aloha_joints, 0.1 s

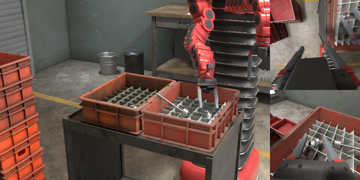R joints -63 9 28 14 -147 13 16, 749 126 897, 77 36 -53, 42 -91 0, 54. L joints -37 33 33 2 -10 -35 -32, 646 301 1017, 0 0 -100, 0 -100 0, 80. Torso joints 719. Camera 2069 531 1493, -81 -46 -36, -49 87 -2
[-0.643, 0.583, 0.581, 0.043, -0.168, -0.603, -0.554, 1.00, -1.104, 0.163, 0.482, 0.238, -2.561, 0.221, 0.276, 0.67, 0.719]

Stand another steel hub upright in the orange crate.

[-0.638, 0.584, 0.576, 0.047, -0.172, -0.609, -0.554, 1.00, -1.193, 0.161, 0.502, 0.197, -2.501, 0.186, 0.237, 0.67, 0.714]
